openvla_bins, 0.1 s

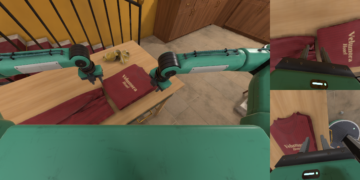R 118 -19 533, -3 37 93, 53 79 -29, 39. L -234 -52 560, -4 42 91, 97 -21 14, 41. Base. Head 0 57. Camera 1384, 0 -54 -84

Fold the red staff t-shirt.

117 132 126 125 131 141 91 125 129 129 126 126 124 95 128 128 128 128 128
